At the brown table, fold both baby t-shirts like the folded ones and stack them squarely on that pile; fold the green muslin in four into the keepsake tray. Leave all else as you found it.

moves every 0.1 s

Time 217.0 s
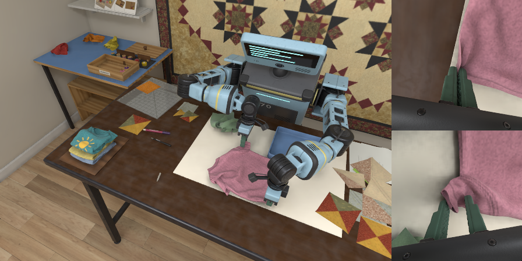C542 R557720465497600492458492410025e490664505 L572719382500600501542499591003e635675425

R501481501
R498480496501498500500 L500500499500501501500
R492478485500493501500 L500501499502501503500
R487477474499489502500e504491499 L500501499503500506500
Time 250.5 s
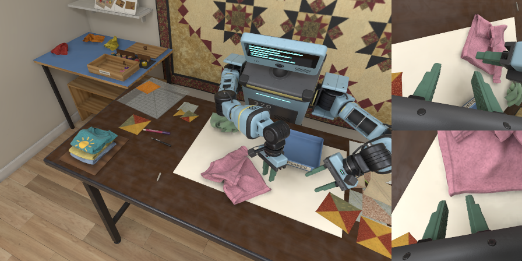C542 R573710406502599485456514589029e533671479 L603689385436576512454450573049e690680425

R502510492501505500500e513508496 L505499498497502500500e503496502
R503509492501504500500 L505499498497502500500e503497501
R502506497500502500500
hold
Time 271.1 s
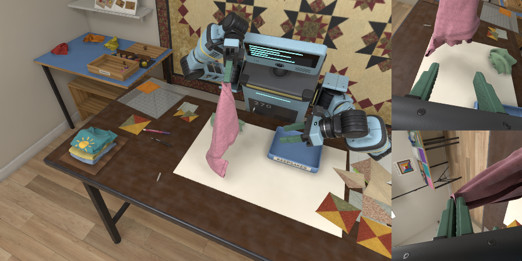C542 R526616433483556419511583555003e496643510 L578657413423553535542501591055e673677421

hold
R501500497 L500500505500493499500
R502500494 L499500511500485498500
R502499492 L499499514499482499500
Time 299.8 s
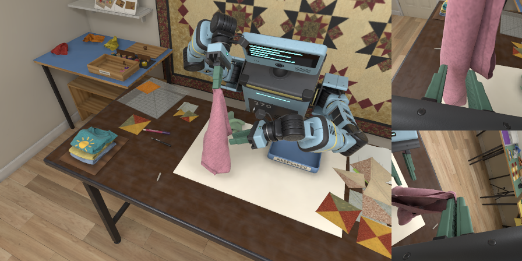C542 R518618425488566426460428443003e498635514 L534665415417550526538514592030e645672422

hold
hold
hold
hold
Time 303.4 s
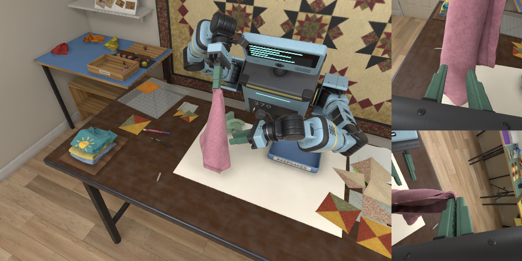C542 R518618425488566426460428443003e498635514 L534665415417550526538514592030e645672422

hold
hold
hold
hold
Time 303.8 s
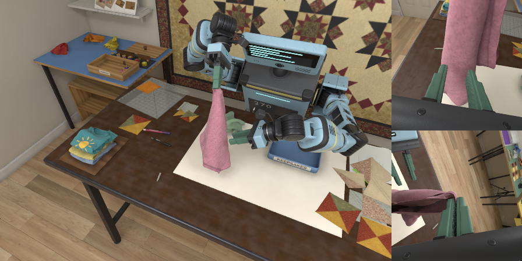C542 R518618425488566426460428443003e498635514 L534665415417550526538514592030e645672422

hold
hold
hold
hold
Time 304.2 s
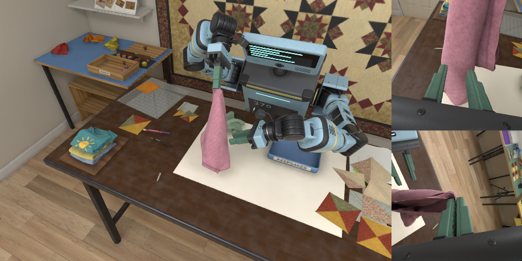C542 R518618425488566426460428443003e498635514 L534665415417550526538514592030e645672422

hold
hold
hold
hold
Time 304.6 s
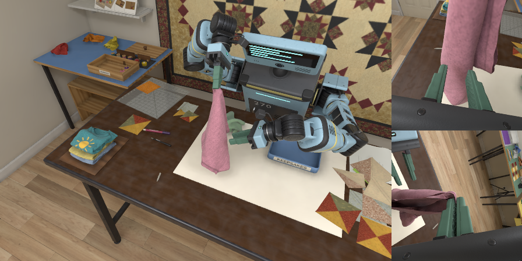C542 R518618425488566426460428443003e498635514 L534665415417550526538514592030e645672422

hold
L510499498499497500503
L520497497499493500507
R502499499 L526496496499491500500
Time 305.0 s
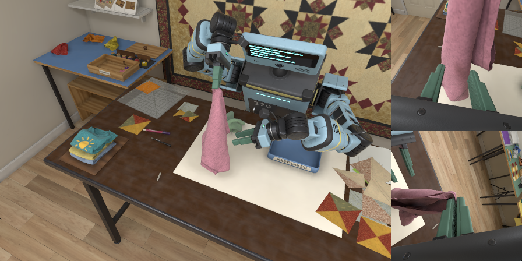C542 R517618425489566426460428443003e498635514 L538665415416550522533515593037e650672421

R503499499 L528497496499490500504
R502500498 L529497498500489499500
R503500498 L528497500500488499503
R504500497 L526497503500487500500e535487503
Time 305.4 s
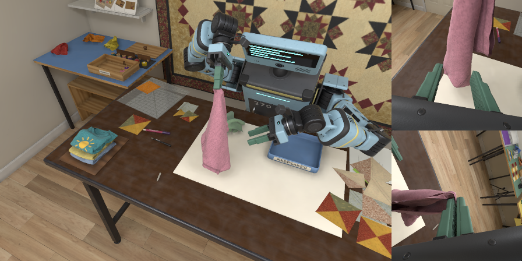C542 R519617424489566426460428443003e499635514 L550663414414550507517515597044e666670421

R504499497 L522497507501486500503e530487504
R505499496 L517497513501485499500e522485505
R505500495 L512498518502484499500e514484505
R507501494500501500500 L510499522503482500500e509484505
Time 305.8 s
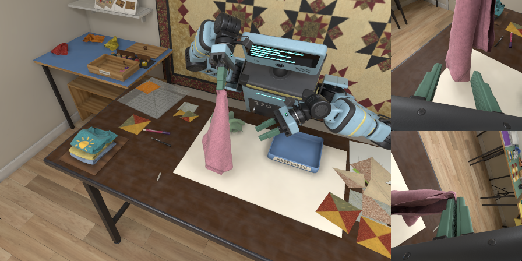C542 R521617423488566426460428443003e501634512 L558662420415551488494514599047e676663423

R509500493 L509499524503481500504e503481505
R510499493499501499500 L508498525503482501500e496480505
R510500493499502499500 L506498525503482501500e490479505
R509501493500502499500 L503500521503483501500
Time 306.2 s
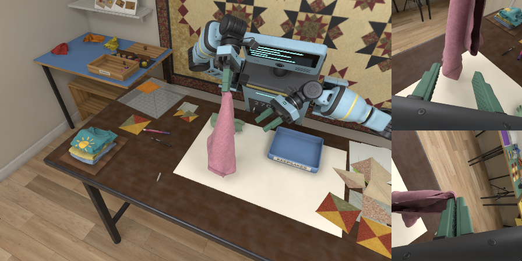C542 R525617420487565425458428444003e504633510 L562661431420550467467509594051e675655425

R508500493 L501500518504485501503
R508500494500501500500 L499501516504486502500
R507499495500502500500 L497502515503487502500
R506499496500502499500 L495503513502488501500
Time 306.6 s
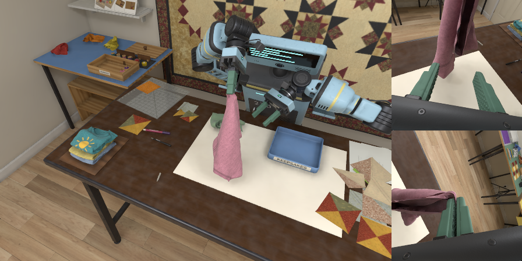C542 R529617417486566426457429445003e508632508 L561662438428550453447504585054e666648427

R505500496499502499500 L493504511502489501500
R504500497499502500500 L493503509502491501500
R504500497500502500500 L494503508502493501500
hold
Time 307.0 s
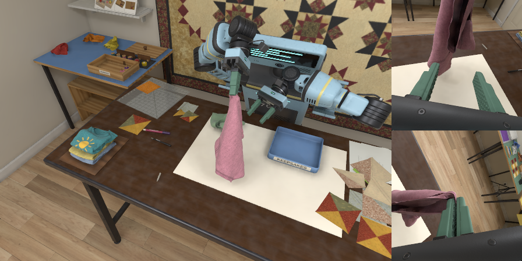C542 R531617415484566426454429447003e510631507 L558663442434550444435500576054e656644429

L499500501
hold
L499500500500500500500
L500500500
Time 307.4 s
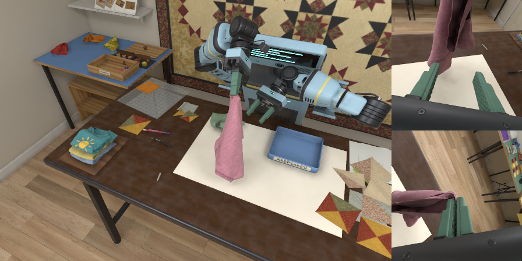C542 R531617415484566426454429447003e511631506 L558663443434550444435500576054e656644429

hold
hold
L497502495
L493503490500499499496
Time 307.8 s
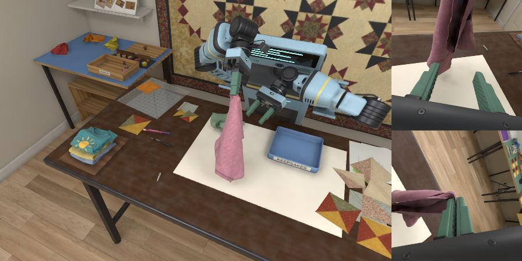C542 R531617415484566426454429447003e511631506 L557664441435551443435500576053e656644429

L490504487499499499500e496501500
L488506485499499499500e496501500
L488507484499499499500
L487508484499500499497
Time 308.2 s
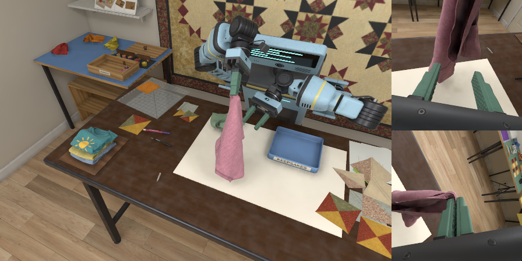C542 R531617415484566426454429447003e511631506 L552666434437551442434502575047e653645428

L486508484
L486509485
L487510487
L487510488
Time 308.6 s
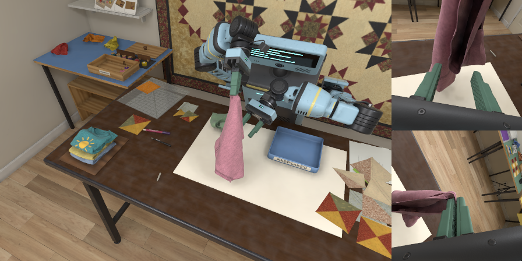C542 R531617415484566426454429447003e511631506 L546670428437551442434503575047e650649427

L489510490
L491507493
L495504496
hold
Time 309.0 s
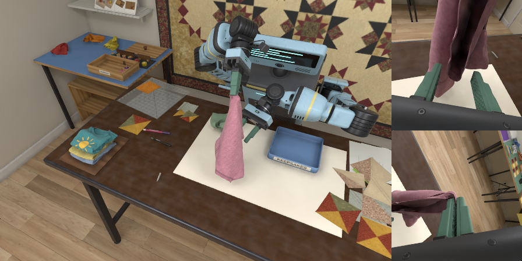C542 R531617415484566426454429447003e511631506 L543673425437551442434503575047e648652426

hold
hold
L498500499500499500497
L496501497500499500487
L496502496
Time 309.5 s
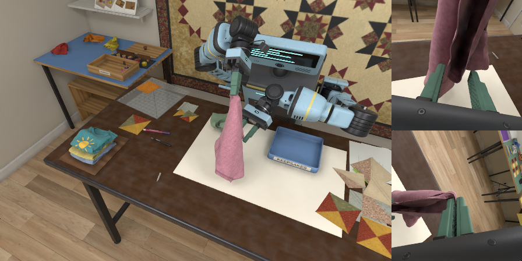C542 R531617415484566426454429447003e511631506 L542673424437551441433503574034e647652426

L496502497
hold
L499501500
L500501500500501500490
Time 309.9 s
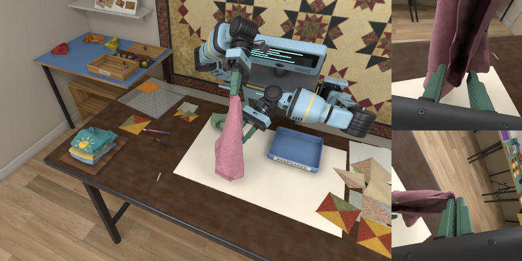C542 R531617415484566426454429447003e511631506 L541674423437551441433503574034e646653426

hold
hold
L500500500500500500490
hold
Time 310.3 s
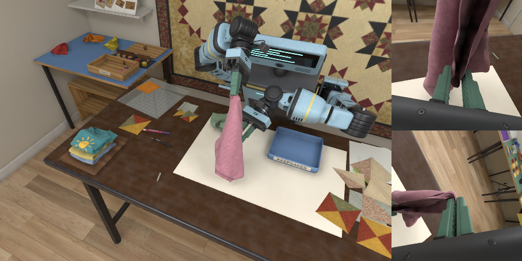C542 R531617415484566426454429447003e511631506 L541674423437551442434503575014e647653426

hold
hold
L500500500500500500493
L500500500500500500493
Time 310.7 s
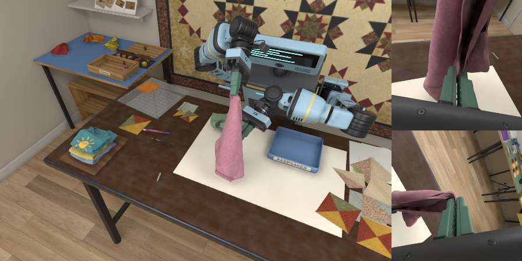C542 R531617415484566426454429447003e511631506 L541674423437551442434503575004e647653426

L500500500500500500495
hold
hold
hold
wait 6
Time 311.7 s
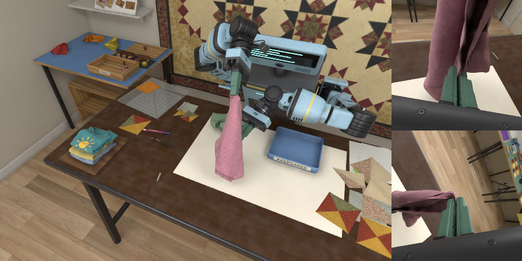C542 R531617415484566426454429447003e511631506 L541674423437551442434503575003e647653426

R498500500 L503498498500501500500
R495500501 L507496496499503499500
R493501501499499500500 L509494494498504497500e514495499
R493502502 L509493493497505497500e515494500
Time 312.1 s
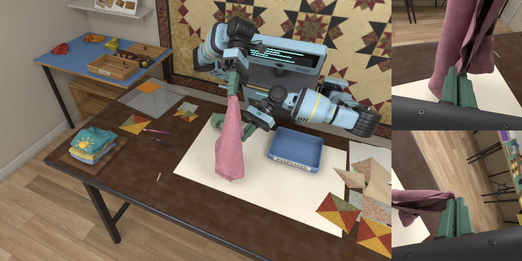C542 R529618416485565426454429447003e509632507 L544672421435551444437506578003e650652426

R491502502499499501500 L509492492497505496500
R490502502 L510492491497505495500
R489502502 L508490490496506495500
R488504501500499501500 L507490489494507495500
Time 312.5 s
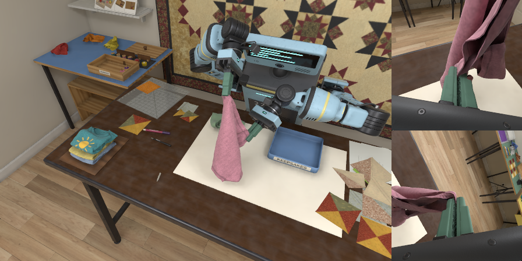C542 R524619416485564425456428447003e506634508 L548668417434553446445515582003e656651426

R486504501499499502500 L507488489493507494500
R485504502 L506487489493507494500
R483504502499500501500 L504485488492507493500
R482506502499500502500 L502484487491507492500
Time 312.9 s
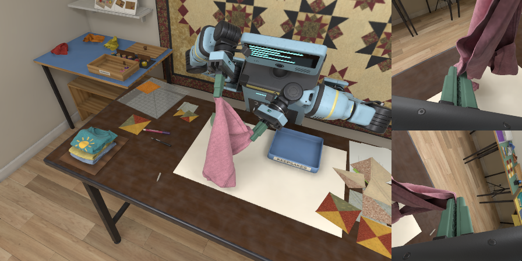C542 R517621417484563424458426448003e501636511 L551662412434554447457530585003e660648427

R481507502498499502500 L499483486490507491500
R479508501498499502500 L498481485488508490500
R478508501 L497480484488508489500
R479509501499500502500 L496480482488507489500
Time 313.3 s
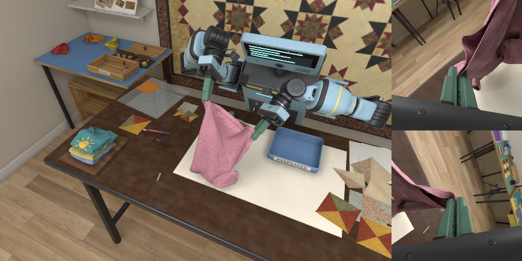C542 R508624417483561422460424449003e495640513 L550653405437555446473550582003e659644429

R480509501498499502500 L495480483489507489500e490486508
R480508501 L494482485489507489500
R481507500499500501500 L492482488490507490500
R483507500499500502500 L491484489491506491500
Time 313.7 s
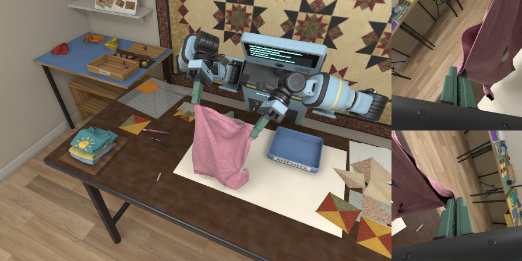C542 R499628417482558421463422451003e490644516 L547645399440557444491565576003e653639432

R484507500499500501500 L491484490491506491500
R485507500499500501500 L490486491491506491500
R486506500499500501500 L489487492492505492500
R488505500 L488487493492504493500
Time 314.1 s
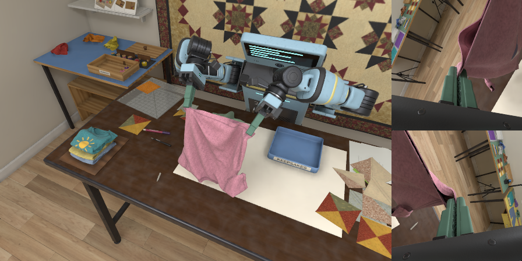C542 R493631417481557420464420452003e486647518 L543639395444558441506574567003e645636435

R489505500499499500500 L488488494493504493500
R489505500 L489490495494504494500
R491504499 L490491496495503495500
R493503499499500500500 L492492496495502496500
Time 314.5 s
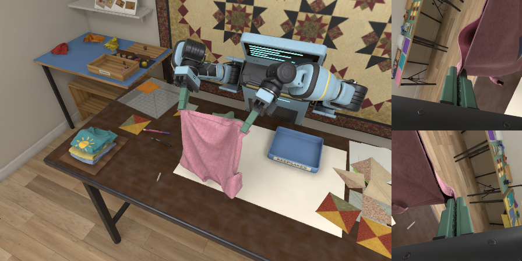C542 R489633417482556419464420452003e485650519 L538634392446558439517578560003e637634439

L495496498497502497500
hold
R500500500
hold
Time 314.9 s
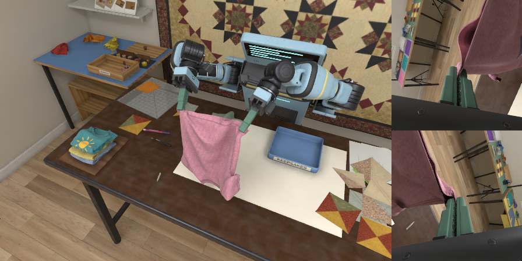C542 R488633417482556419464420453003e484650520 L537634392446558439519579558003e635634440

hold
hold
hold
hold
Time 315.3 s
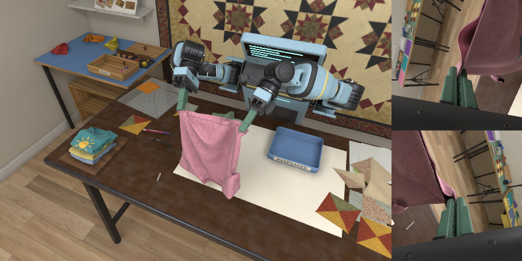C542 R488633417482556419464420453003e484650520 L537634392446558439519579559003e635634440

hold
hold
hold
hold
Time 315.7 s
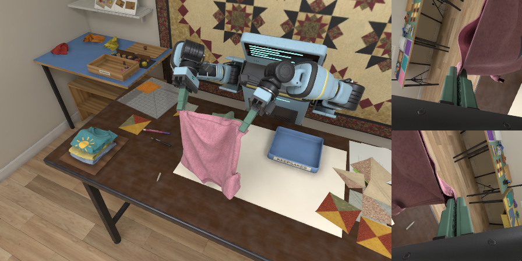C542 R488633417482556419464420453003e484650520 L537634392446558439519579559003e635634440

hold
hold
hold
hold
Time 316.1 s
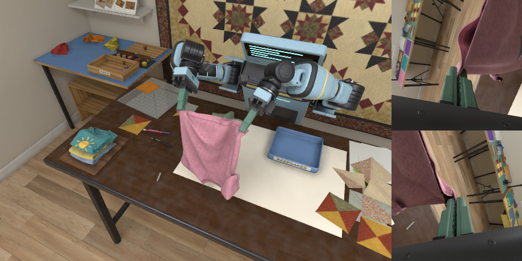C542 R488633417482556419464420453003e484650520 L537634392446558439519579559003e635634440

hold
hold
hold
hold
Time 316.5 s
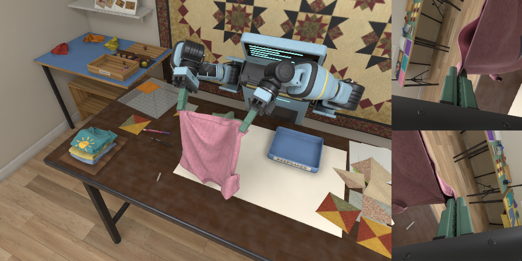C542 R488633417482556419464420453003e484650520 L537634392446558439519579559003e635634440

hold
hold
hold
hold
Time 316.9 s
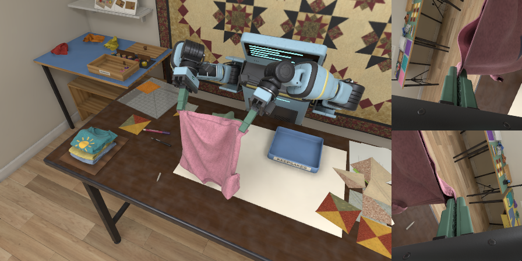C542 R488633417482556419464420453003e484650520 L537634392446558439519579559003e635634440

hold
hold
hold
hold
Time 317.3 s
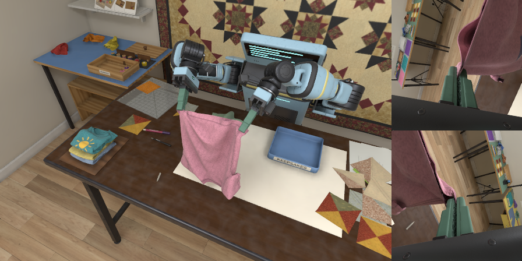C542 R488633417482556419464420453003e484650520 L537634392446558439519579559003e635634440

hold
hold
hold
hold
hold
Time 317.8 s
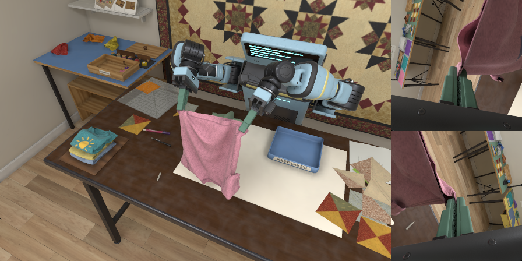C542 R488633417482556419464420453003e484650520 L537634392446558439519579559003e635634440

hold
hold
hold
hold
